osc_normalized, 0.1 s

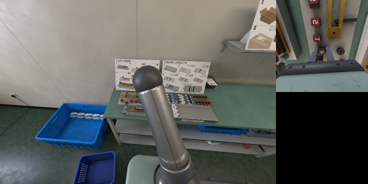R 549 138 25, 0 0 -100, 100 4 0, 25. Camera 14 158 652, 71 7 -70, 9 -100 0

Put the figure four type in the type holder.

[0.000, 0.000, 0.021, 0.000, 0.000, 0.000, 0.99]
